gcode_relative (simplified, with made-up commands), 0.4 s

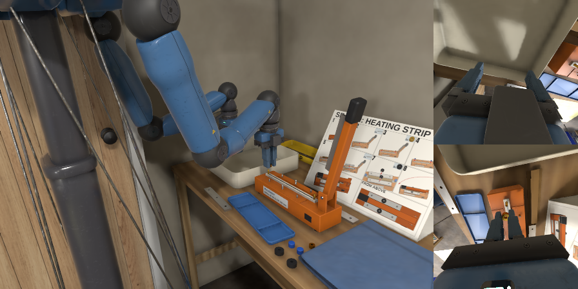R 500 -73 899, -1 -1 -100, 100 -6 0, 15. L 478 134 913, 0 0 -100, 0 -100 0, 94. Base. Camera -166 -844 1347, 48 81 -34, 84 -53 -8

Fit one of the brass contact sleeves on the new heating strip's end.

T1 G91 G1 X4.8 Y12.2 Z-0.1 A0.0 B0.0 C0.0 S9.6
